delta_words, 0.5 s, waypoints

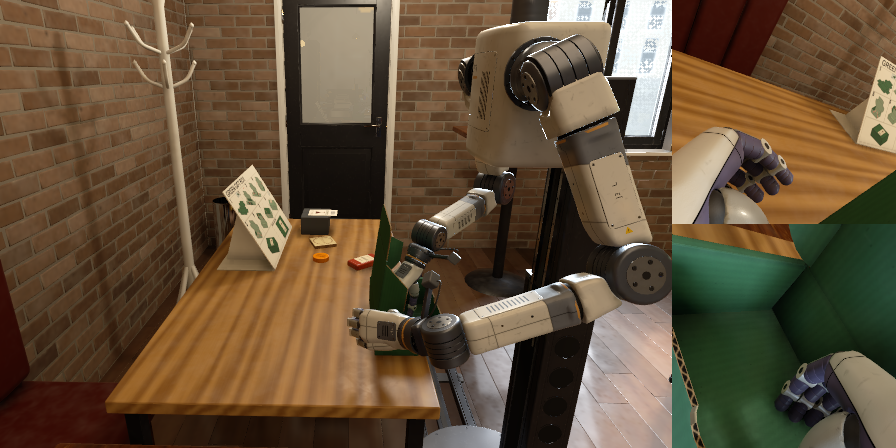R 169 597 996, 1 100 0, -81 1 -59, 41, tips 15 18 124, 21 75 124, 4 74 124, -13 77 122, -27 80 109. L 84 492 826, 2 40 92, 100 1 -3, 41, tips 14 -21 124, 21 -77 125, 4 -77 125, -13 -78 121, -27 -80 109. Base. Camera 1413, 0 33 95, 100 0 0

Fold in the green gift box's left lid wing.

R right 5 down 16 away 6 tipaway 2 tipright 2 open 3t500499500i500502501m500502501r500499500l500500500 L right 9 down 1 away 44 tipaway 0 close 1t502501501i500503500m500503500r500504500l500504500 B500500500
